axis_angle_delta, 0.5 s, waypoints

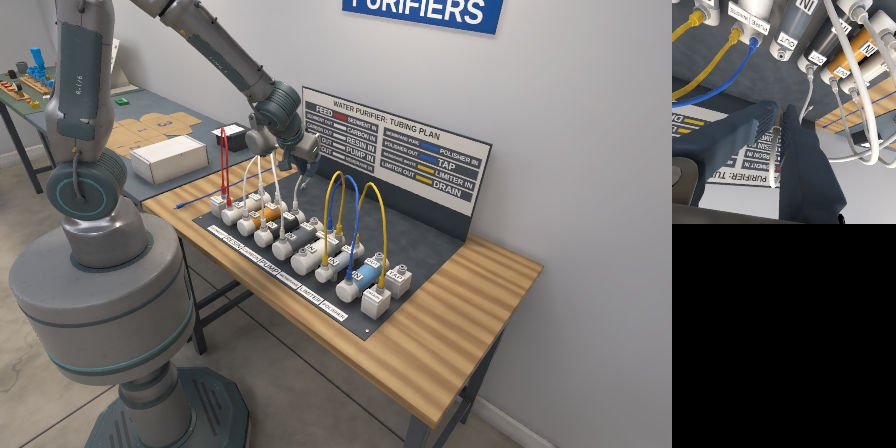R 511 -49 241, 44 33 -84, -47 88 9, 10. Base. Camera 56 -876 727, 46 68 -57, 84 -54 4

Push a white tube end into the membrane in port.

position: -6.8 -8.8 -8.1; rotation: -0.16 -0.04 -0.99 9.5; gripper: 0.0
